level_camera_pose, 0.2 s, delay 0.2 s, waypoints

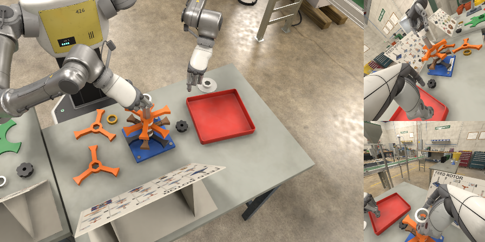R -73 742 575, 40 84 37, 67 1 -74, 21, tips 14 23 134, 16 73 135, 7 48 69, -11 45 61. L 91 847 753, -4 100 -6, 26 7 96, 38, tips 12 -14 134, 16 -88 136, 7 -47 80, -11 -43 71. Base. Camera 997, 5 83 56, 100 -6 0
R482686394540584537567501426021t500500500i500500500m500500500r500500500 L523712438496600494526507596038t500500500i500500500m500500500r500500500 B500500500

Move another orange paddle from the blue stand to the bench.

R467686389540584537567500426005t501521494i503477493m500500499r500502499 L511705424485598489500511599038m500500499
